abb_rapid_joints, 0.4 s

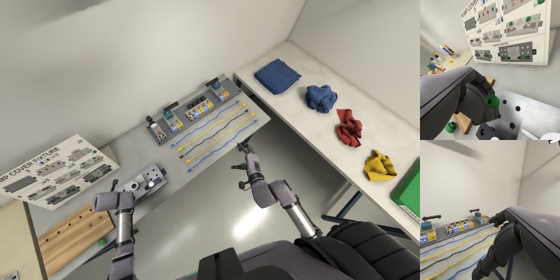R joints -40 17 136 163 34 -108, 342 -196 1090, 57 32 -75, 75 -57 33, 96, tips 15 -12 123, 26 105 124, 5 106 125, -16 106 122, -40 102 103. L joints -11 20 92 -18 -73 84, 360 495 942, 0 1 -100, -27 -96 -1, 28, tips 15 -23 124, 22 -66 125, 5 -67 125, -12 -41 57, -27 -39 52. Torso joints 678. Base. Camera 213 -17 1765, 35 -11 -93, -30 -95 0
T_ROB_R: MoveAbsJ [-40.1,16.8,136.4,162.6,33.6,-108.3], vmax, fine, tool0;
T_ROB_R: g_MoveTo 96.0;
T_ROB_R: Set_thumb [15.0,-12.1,123.1];
T_ROB_R: Set_index [25.9,105.4,124.4];
T_ROB_R: Set_middle [5.0,106.3,125.3];
T_ROB_R: Set_ring [-16.1,106.2,121.7];
T_ROB_R: Set_little [-39.7,102.0,103.2];
T_ROB_L: MoveAbsJ [-10.8,20.0,91.5,-17.8,-73.2,83.6], vmax, fine, tool0;
T_ROB_L: g_MoveTo 28.2;
T_ROB_L: Set_thumb [14.6,-23.5,124.1];
T_ROB_L: Set_index [22.2,-66.2,125.1];
T_ROB_L: Set_middle [5.0,-67.1,125.2];
T_ROB_L: Set_ring [-11.6,-41.4,56.7];
T_ROB_L: Set_little [-27.4,-38.6,52.2];
Set_torso [677.9];
Set_base [0.0,0.0,0.0];

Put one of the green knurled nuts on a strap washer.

T_ROB_R: MoveAbsJ [-40.1,16.6,136.4,162.7,33.5,-108.6], vmax, fine, tool0;
T_ROB_L: MoveAbsJ [-17.2,13.2,102.8,-24.8,-81.6,87.1], vmax, fine, tool0;
T_ROB_L: g_MoveTo 13.4;
T_ROB_L: Set_thumb [16.8,-45.2,118.2];
T_ROB_L: Set_index [21.2,-56.0,122.1];
T_ROB_L: Set_middle [5.0,-56.7,121.5];
T_ROB_L: Set_ring [-11.5,-41.9,56.2];
T_ROB_L: Set_little [-27.2,-38.7,51.7];
